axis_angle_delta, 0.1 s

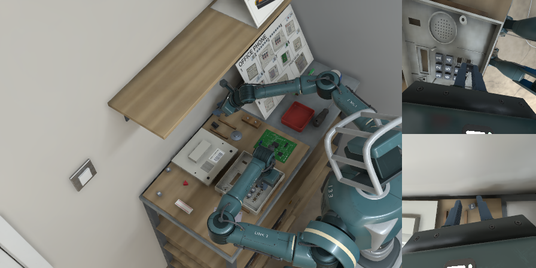R 721 -175 72, 64 11 -76, 18 -98 0, 35. L 376 25 61, -1 -1 -100, -100 2 1, 14. Base. Camera -26 770 1639, 38 -42 -82, -81 -59 -8

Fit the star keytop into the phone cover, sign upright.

right position: 0.0 0.0 0.0
left position: 0.2 -0.2 -0.7; rotation: 0.27 0.36 0.89 0.1; gripper: 1.0
base: 0.0 0.0 0.0
